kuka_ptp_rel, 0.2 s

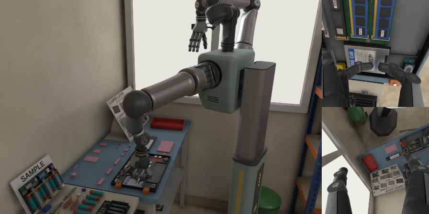R joints -1 147 60 121 -84 73 70, 292 -179 603, 0 0 -100, 0 100 0, 126, tips 0 -75 145, 23 74 147, 0 74 147, -23 74 147. L joints 70 84 -116 125 -47 -30 141, 288 398 22, 8 3 -100, -93 -35 -9, 8, tips 0 14 128, 23 -99 132, 0 -12 130, -23 -99 132. Torso joints 817. Base. Camera -432 1219 790, 55 -77 -34, -81 -58 0

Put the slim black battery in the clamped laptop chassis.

L: PTP_REL {A1 0.44, A2 0.65, A3 0.56, A4 0.74, A5 -1.17, A6 0.20, A7 0.42}
L: GRIP(8.1)
L: SET_index({index_x 0.0, index_y -1.2, index_z -1.3})
L: SET_ring({ring_x 0.0, ring_y -1.2, ring_z -1.3})
